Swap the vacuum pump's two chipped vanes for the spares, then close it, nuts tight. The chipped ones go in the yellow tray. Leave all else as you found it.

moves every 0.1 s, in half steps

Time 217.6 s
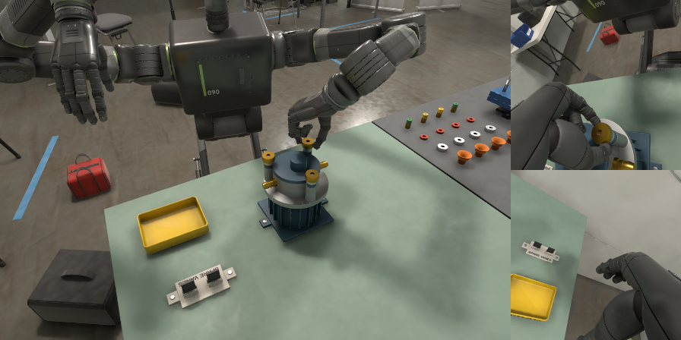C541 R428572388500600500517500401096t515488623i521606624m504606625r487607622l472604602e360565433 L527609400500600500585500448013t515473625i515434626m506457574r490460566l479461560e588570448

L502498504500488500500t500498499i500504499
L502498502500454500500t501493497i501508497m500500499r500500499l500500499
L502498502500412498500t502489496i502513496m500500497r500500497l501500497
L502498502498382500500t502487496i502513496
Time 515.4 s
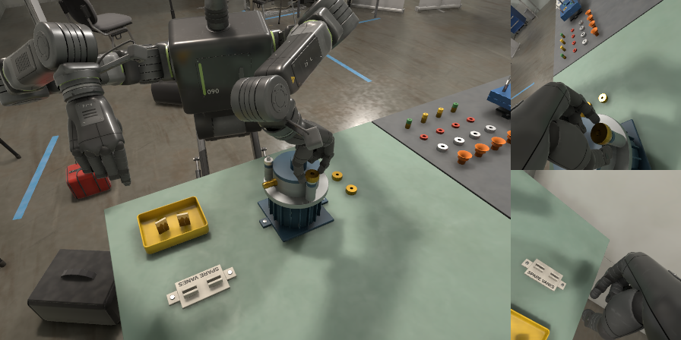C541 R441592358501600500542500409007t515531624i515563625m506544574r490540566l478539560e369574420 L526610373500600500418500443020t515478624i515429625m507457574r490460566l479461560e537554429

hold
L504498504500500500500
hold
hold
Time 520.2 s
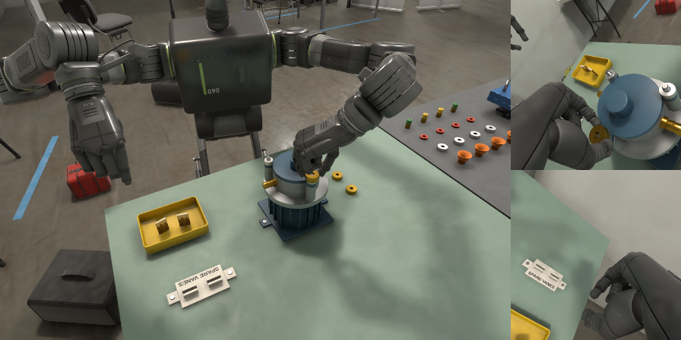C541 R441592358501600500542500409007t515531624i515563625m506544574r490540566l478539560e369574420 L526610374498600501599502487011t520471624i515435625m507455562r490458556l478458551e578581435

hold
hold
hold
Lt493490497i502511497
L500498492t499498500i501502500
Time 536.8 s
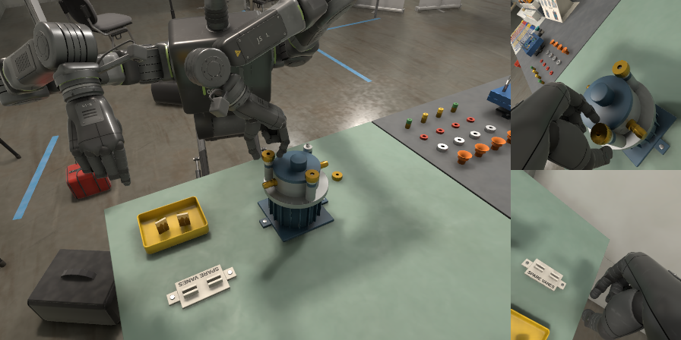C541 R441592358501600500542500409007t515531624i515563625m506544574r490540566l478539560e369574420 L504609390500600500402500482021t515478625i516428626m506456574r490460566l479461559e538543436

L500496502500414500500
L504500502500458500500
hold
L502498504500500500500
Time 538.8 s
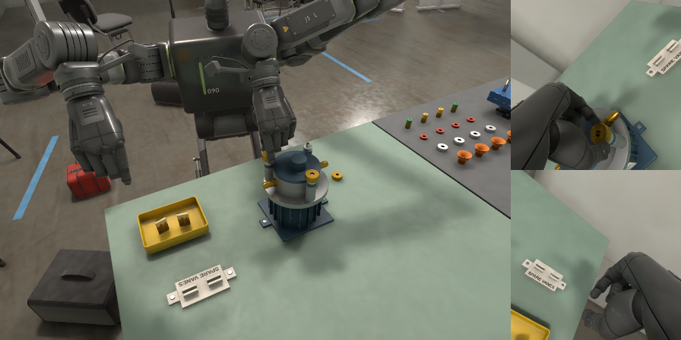C541 R441592358501600500542500409007t515531624i515563625m506544574r490540566l478539560e369573420 L504609390500600500477500597012t514472624i515434626m507456566r490460558l479460553e569544448

L500498502500610500500t502488497m500500497l500499498e589562527
L500498502500606502500
L500498502500600502500m500499498r500499499l500499499
L498496502500600502500e542584490
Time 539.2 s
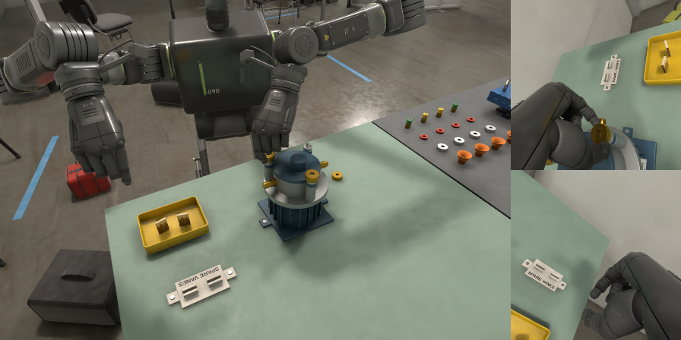C541 R441592358501600500542500409007t515531624i515563625m506544574r490540566l478539560e369574420 L505609390500600501554499584012t515472624i515434626m507455563r490459556l478458551e584557451

Re500496500 L498496502498602500500e527610469
L498498502498604500500r499498499e508624452
Re502506498 L500498502500608500500
L500498502502614500500
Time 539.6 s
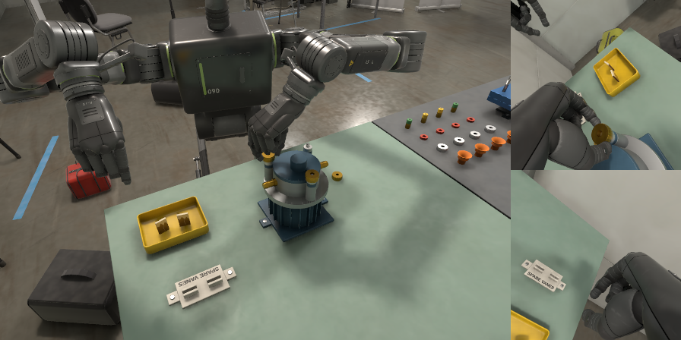C541 R441592358501600500542500409007t515531624i515563625m506544574r490540566l478539560e369573420 L505609390500600500596500529013t516473625i515434626m507455562r490457556l478458551e587577444

L498498504500618500500
L498498502500620500500
L498498504500602500500e426502445
L500498504500564500500
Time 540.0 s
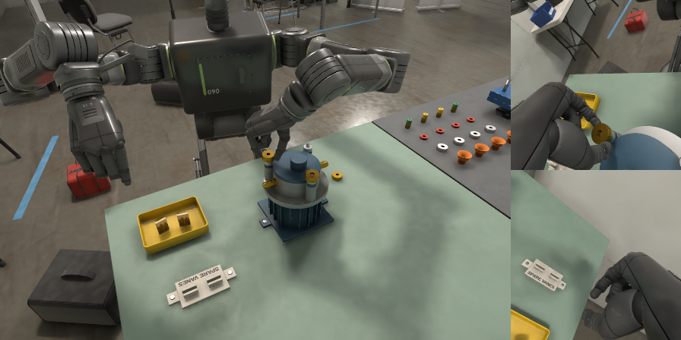C541 R441592358501600500542500409007t515531624i515563625m506544574r490540566l478539560e369574420 L504609390499600500593501463013t517473625i515435626m507455562r490457556l478458551e574583433

L500496504500524498500
Lt498487497
hold
Lt499489497i502510497
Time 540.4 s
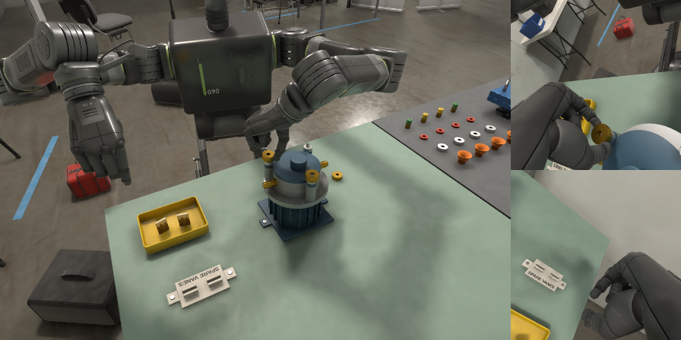C541 R441592358501600500542500409007t515531624i515563625m506544574r490540566l478539560e369574420 L504609390500600500588500453013t515473625i515435626m507455562r490457556l478458551e572582431

L500498502500494500500t500495499i501504499
L500498502500484500500t501500500i500499500
L500498502500450500500t501501500
L502498502500414498500t501501500i500498500e562488548
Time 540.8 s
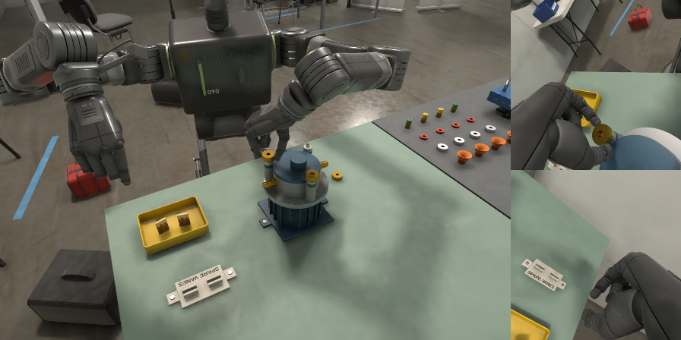C541 R441592357501600500542500409007t515531624i515563625m506544574r490540566l478539560e369574420 L504609390500600500597500474016t516475625i515433626m507455562r490457556l478458551e575582433

L504498504500390500500t501501500i500497500
L502496504498384500500t501504500i500495500m500500501e564464565
L500498504498388502500t500503500m500501505r500501502l500501501e544446558
L500498502498394502500i500498500m500501506r500502506l501502505
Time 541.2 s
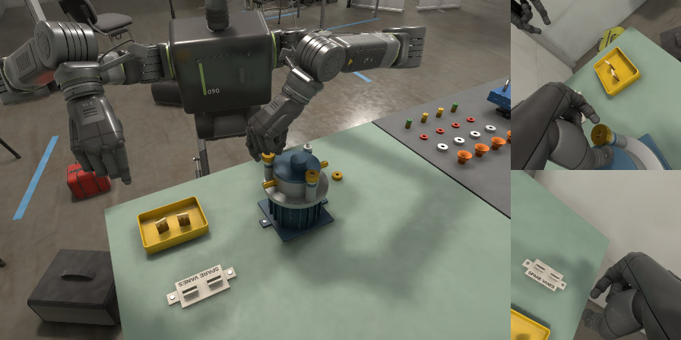C541 R441592358501600500542500409007t515531624i515563625m506544574r490540566l478539560e369574420 L504609390501600500588499547021t516478625i515429626m507456565r490458557l478459551e586575445

L500498502500398502500t499500500m500500506r500502504l500502504
L500498502500402500500m499500506r500501506l501501506e487434518
L500496502500402500500m499501505r500501505
L500496502498396500500r500501505l501500504
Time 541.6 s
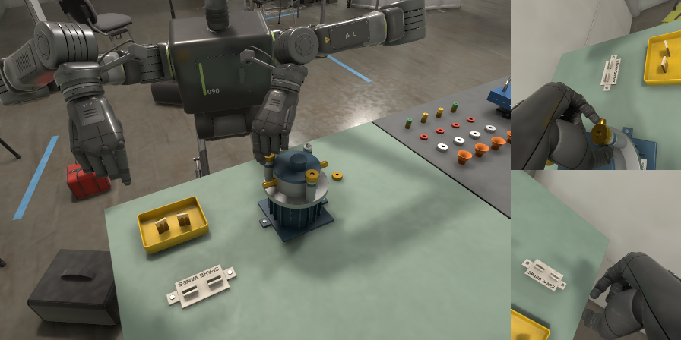C541 R441592358501600500542500409007t515531624i515563625m506544574r490540566l478539560e369574420 L505609390500600500539500592021t516478625i515428626m506457573r490460564l479461558e586562449

L500498502498390500500m500500502r500500502
L500498502500386500500r500500501e417440465
L498498502500384500500
L498498502500380500500e389442464
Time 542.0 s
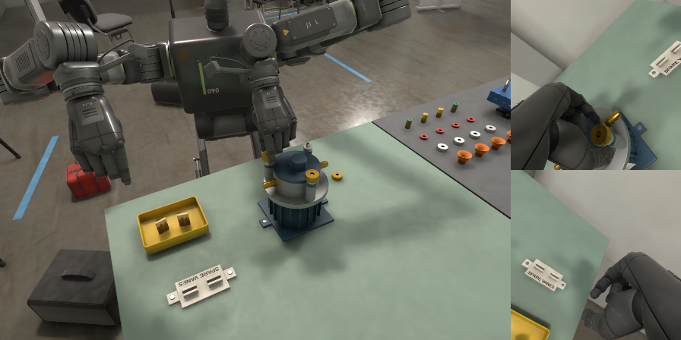C541 R441592358501600500542500409007t515531624i515563625m506544574r490540566l478539560e369574420 L504609390499600500463500593021t515478625i515428626m506457574r490460566l479461560e572551444

L500500502500380500500e385454466
L502496502502380498500
L502496504502380498500e399492464
L500500506502382500500e401490474
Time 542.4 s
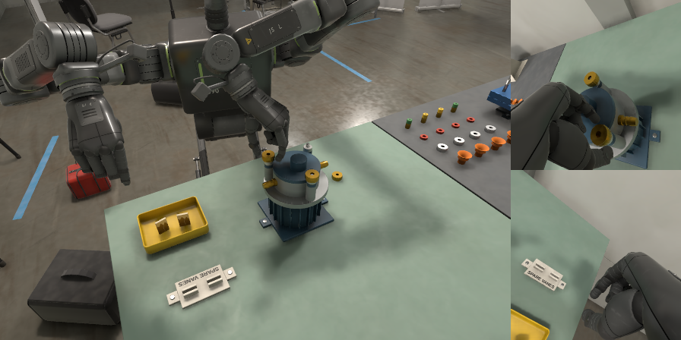C541 R441592358501600500542500409007t515531624i515563625m506544574r490540566l478539560e369574420 L504609390500600499407500538021t515478625i515428626m506457574r490460566l479461560e551545438

L500500504502380500500e402486486
L500498504500380500500e408494486
L500496502500386500500
L502498502500424500500
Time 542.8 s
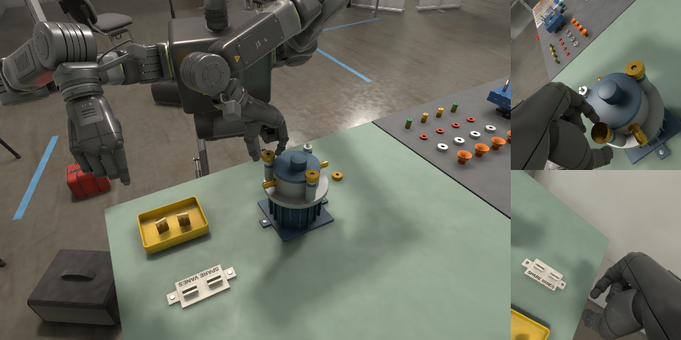C541 R440592358501600500542500409007t515531624i515563625m506544574r490540566l478539560e369574420 L504609390500600499408500461021t515478625i515428626m506457574r490460566l479461560e534544435

hold
L502500504500494500500
hold
hold
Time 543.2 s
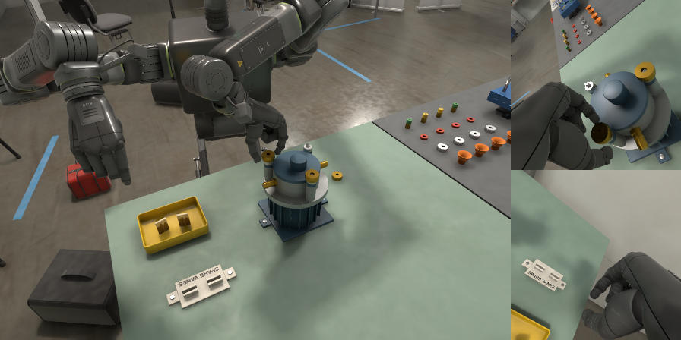C541 R441592358501600500542500409007t515531624i515563625m506544574r490540566l478539560e369574420 L504609390500600500411500455021t515478625i515428626m506457574r490460566l479461560e533545434

L502498502500504500500t500493500i500506500
L504498502500506500500t499488500i500511500
L504498502500510500500t500495499i500504499
L502498502500518502500t500494498i501507498m500500498r500500498l500500498
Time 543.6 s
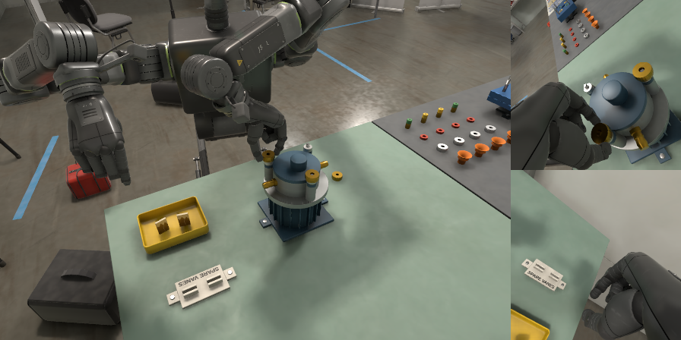C541 R441592358501600500542500409007t515531624i515563625m506544574r490540566l478539560e369574420 L504609390500600500409500459014t515473625i515432626m506456574r490460566l479461560e534545434

L500498502500552502500t501489496i502510496m500500497r500500497e505476518
L502496502500590500500i502511497m500500497r500500497l501500497
L502496502500612500500t501489497i502512497m500500497r500500497
L502496502500618500500m500500497r500500497l501499498
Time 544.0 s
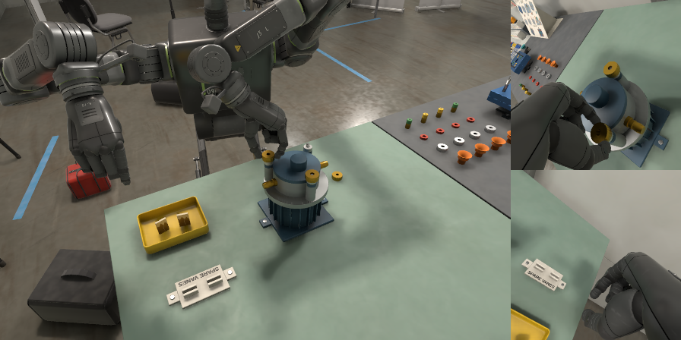C541 R440592358501600500542500409007t515531624i515563625m506544574r490540566l478539560e369574420 L504609390500600501402500518012t515471624i516432625m506456570r490460562l479460556e539540438

L502496502498618500500i501512497m500500497r500500497l500500498
L502496502498618500500m500500497r500500497l500500498
L500496502500616500500e601512532
L500496500500618500500t500490498i501510498m500500497r500499497l500499498
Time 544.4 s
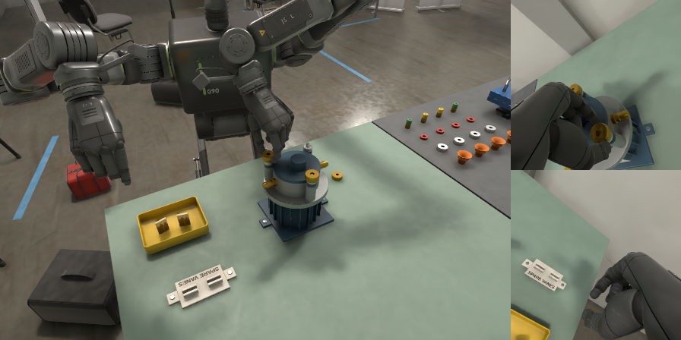C541 R441592358501600500542500409007t515531624i515563625m506544574r490540566l478539560e369574420 L504609390501600500445500583012t515472624i515433625m506456566r490460559l479460554e557540444

L500496502500618502500t500494499i501506499m500500497l500499498e609538536
L502498502500618502500t500495499i501505499m500499499r500498499
L502498502500612502500t500493498i501505499
L504498502500606500500t500491498i501507499e577566521
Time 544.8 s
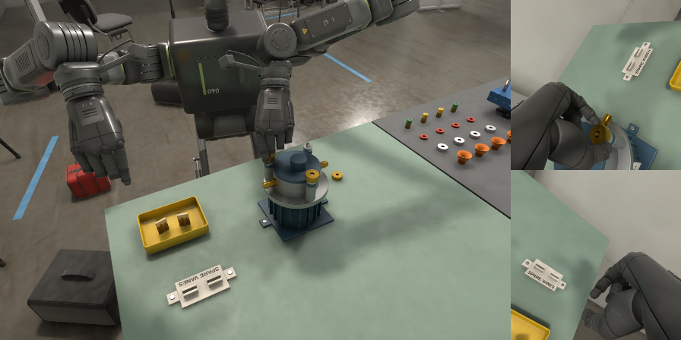C541 R441592358501600500542500409007t515531624i515563625m506544574r490540566l478539560e369574420 L504609390500600500520500598013t516473625i515433625m506456565r490458558l478459552e577550450

L502498502500602500500t499490497i501508498r500499499
L502498500500600502500t499489497i501509498m500500499l500499499e548582496
L500498500500598502500t499488497i502511497e535608471
L502498500502602502500m500500498e512622454
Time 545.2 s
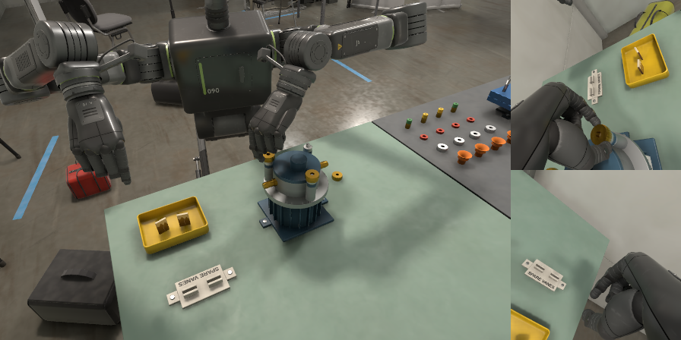C541 R441592358501600500542500409007t515531624i515563625m506544574r490540566l478539560e369574420 L504609390501600499577500564013t517473624i515434625m506456564r490457557l478458551e587565450

L502500500502608500500i502509498r499499499e488610445
L500498500502612500500t498488497
L500498502502616500500
L498498502504618500500e425524433
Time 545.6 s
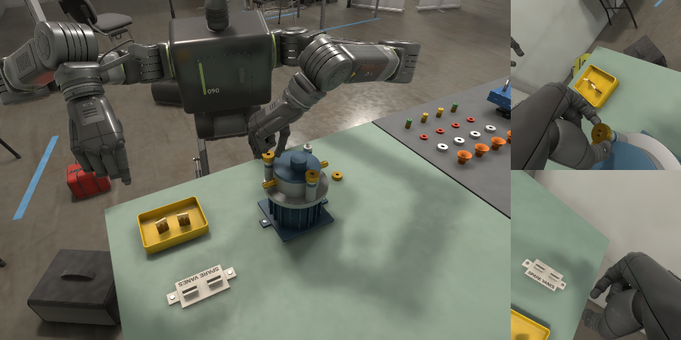C541 R441592358501600500542500409007t515531624i515563625m506544574r490540566l478539560e369574420 L505609390500600498600499493012t517472624i516433625m506455563r490457556l478458551e582582439

L498500502504610500500e420504439
L498498502504572500500i501511497
L498498502502532500500
hold
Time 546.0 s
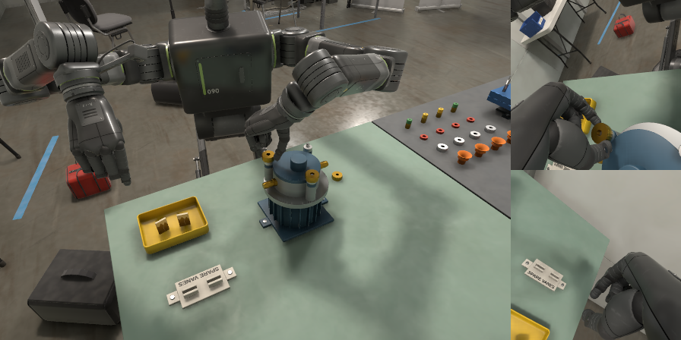C541 R441592358501600500542500409007t515531624i515563625m506544574r490540566l478539560e369574420 L505609390500600499589500454012t517471624i516433625m506455563r490457556l478458551e572582432

hold
L500498502500500500500
hold
hold
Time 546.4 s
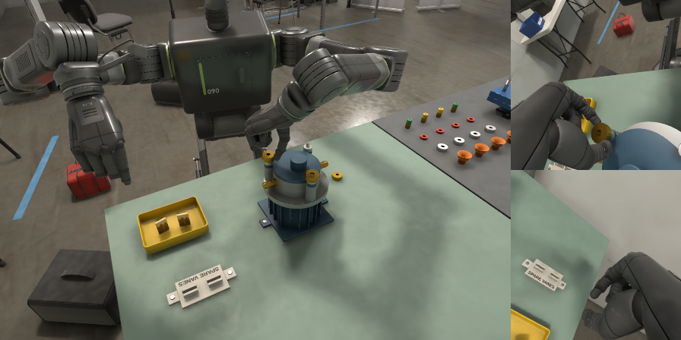C541 R441592358501600500542500409007t515531624i515563625m506544574r490540566l478539560e369574420 L505609390499600498588499453012t517471624i516433625m506455563r490457556l478458551e572582432

L500498502
hold
L500498502502496500500t498494499i501506499
L498498502504490500500t500499500i500501500
L496498502504466498500t500501500i500499500
L496500504504428498500t500502500i500499500
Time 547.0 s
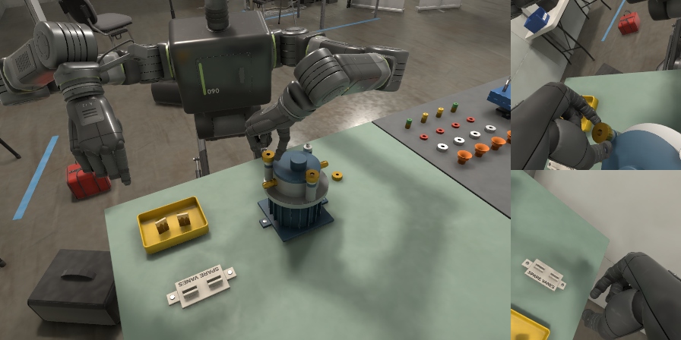C541 R441592358501600500542500409007t515531624i515563625m506544574r490540566l478539560e369574420 L505609390500600499592500461014t517473625i516432626m506455563r490457556l478458551e574582433

L498498504502396500500t500502500i500498500e566480555
L502498506500384502500t500502500i500497500
L500496506500384502500t500502500e552452560
L500498506500390502500t500503500m500500502r500501501l500501501
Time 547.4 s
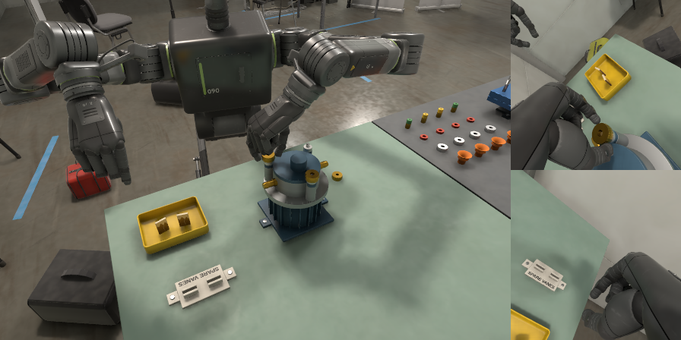C541 R441592358501600500542500409007t515531624i515563625m506544574r490540566l478539560e369574420 L505609390501600500594499534018t517476625i516429626m506455563r490457556l478458551e586577444

L498498504500396502500t499502500m500501506r500500503l500500503e513438535
L498498502500400502500r500501504l501502505
L498496502500400502500i499500500m500500506r501503505l501501503e478432509
L500498502500396500500t499500500m500500506r501503504l501502504
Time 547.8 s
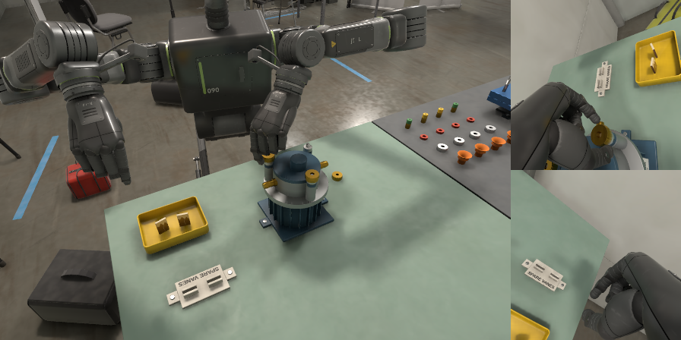C541 R441592358501600500542500409007t515531624i515563625m506544574r490540566l478539560e369574420 L504609390500600500551500586020t516478625i515429626m506456569r490459561l478460555e586565449

L500498502500392500500r500501505
L500498502500386500500
L500498502500384500500m500500501r500500502l500500502e409442462
L500496502500382500500m500500501r500500501e393442462
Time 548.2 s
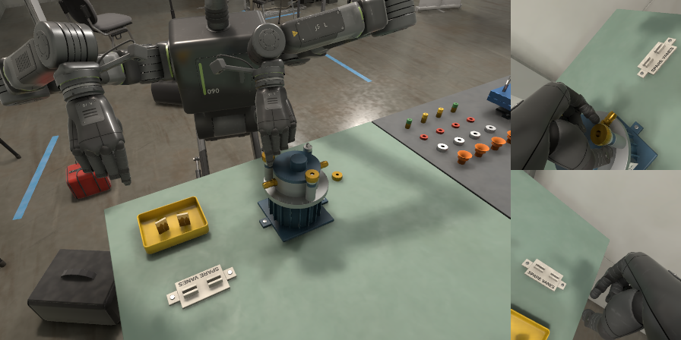C541 R441592358501600500542500409007t515531624i515563625m506544574r490540566l478539560e369574420 L504609390499600500479500598020t515478625i515429626m506457573r490460565l479461559e573553444

L500498502500380498500e385446466
L500498502500380498500
L500498504502380498500e395486464
L500498504502380500500e401490472
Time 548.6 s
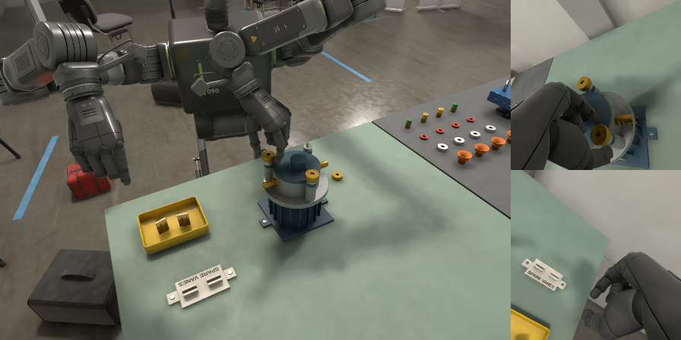C541 R441592358501600500542500409007t515531624i515563625m506544574r490540566l478539560e369574420 L504609390500600499415500552020t515478625i515429626m506457574r490460566l478461559e552546438

L500500504502382500500e400482486
L502498504500382500500e408488490
L500496504500384500500
L500496502500410500500
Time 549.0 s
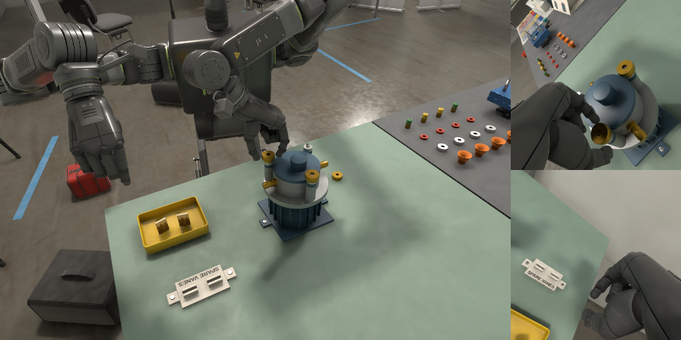C541 R440592358501600500542500409007t515531624i515563625m506544574r490540566l478539560e369574420 L504609390500600499403500474020t515478625i515429626m506457574r490460566l478461559e536544435

L502500502502454500500
hold
L502498504
hold
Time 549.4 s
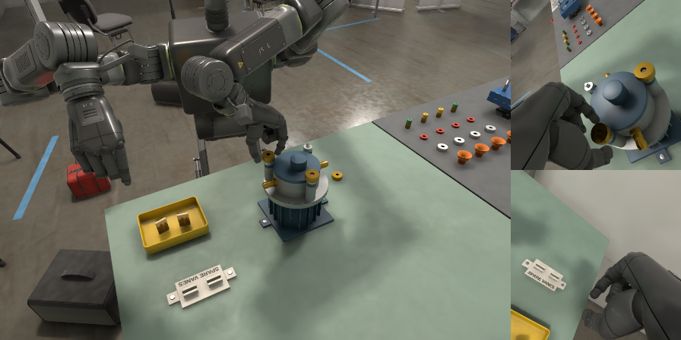C541 R441592358501600500542500409007t515531624i515563625m506544574r490540566l478539560e369574420 L504609390500600500411500455020t515478625i515429626m506457574r490460566l478461559e534546433

Lt499495500i500505500
L502498502500504500500t500490500i501510500
L502498502500506500500t500496499i500504499
L502498502498510502500t501494498i501507498m500500498r500500498l500500499
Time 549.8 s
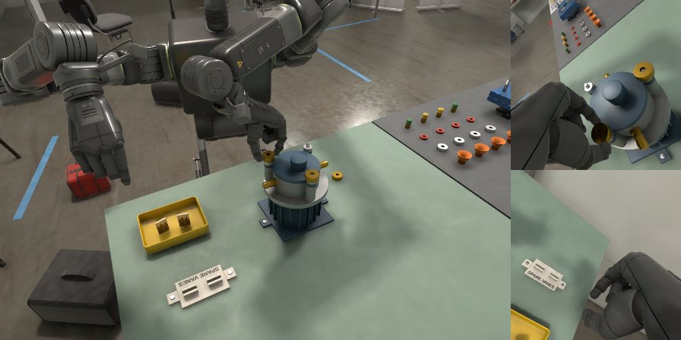C541 R441592358501600500542500409007t515531624i515563625m506544574r490540566l478539560e369574420 L504609390500600500410501457013t515473625i515432626m507457574r490460566l478461559e534546433

L502498502498520502500t501490497i502511497m500500497r500500497l501500497e502488508
L502498502500556500500i502512497m500500497r500500497e507472520
L502498502500592500500t500489498i501512497m500500497r500500497l501499497
L502498502500614500500i501512497m500500497r500500497
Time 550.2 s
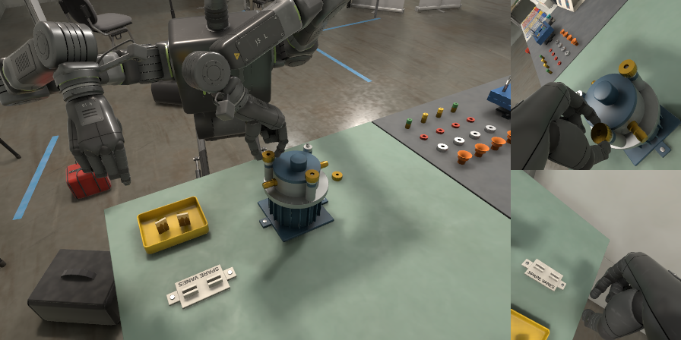C541 R441592358501600500542500409007t515531624i515563625m506544574r490540566l478539560e369574420 L504609390500600500402500480012t515472624i515433625m507457571r490460563l479461557e537542437

L502498502500618500500m500500497r500500497l500500498
L502498500500618500500t501490497m500500497r500500497l500500498
L500498502500618500500
L500498502498618502500t501489497m500500497r500499497l500499498e605514534
